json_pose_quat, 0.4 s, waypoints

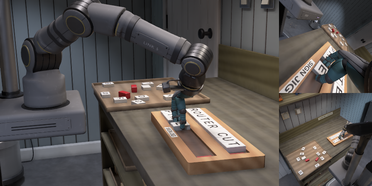R 422 -246 41, 0 0 -100, 2 100 0, 40, tips 14 13 105, 18 65 106, 4 65 105. Base. Camera 99 -1239 369, 20 95 -23, 98 -21 -3
{"arm": {"position": [0.422, -0.246, 0.041], "rotation": [0.002, 0.011, 1.000, 0.001], "gripper": 0.040, "thumb": [0.014, 0.013, 0.105], "index": [0.018, 0.065, 0.106], "middle": [0.004, 0.065, 0.105]}, "base": [0.000, 0.000, 0.000]}

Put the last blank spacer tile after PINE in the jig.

{"arm": {"position": [0.425, -0.210, 0.067], "rotation": [0.002, 0.011, 1.000, 0.000], "gripper": 0.041, "thumb": [0.013, 0.012, 0.104], "index": [0.018, 0.067, 0.105], "middle": [0.004, 0.066, 0.105]}}
